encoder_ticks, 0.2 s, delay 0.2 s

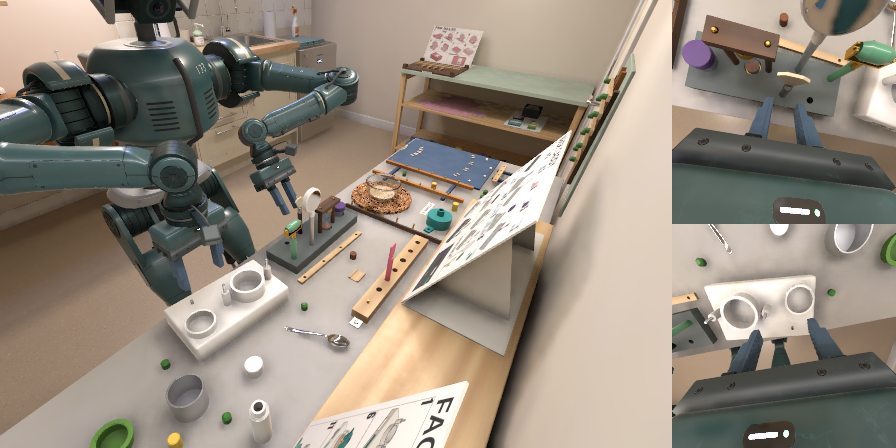R joints 103 54 -105 109 -84 84 -127, 439 -241 159, 0 0 -100, 0 -100 0, 63. L joints 89 30 -110 137 -137 90 -67, 363 86 98, 54 1 -84, 0 -100 -1, 30. Torso joints 363. Base. Camera 882 -489 605, -44 68 -59, 82 57 4
3219,2662,859,3283,1091,3001,604,63,3058,2386,799,3607,493,3067,1285,30,363,0,0,2048

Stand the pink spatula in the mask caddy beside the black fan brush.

3219,2662,859,3283,1091,3001,604,63,3161,2413,921,3607,676,3085,1210,30,363,0,0,2048
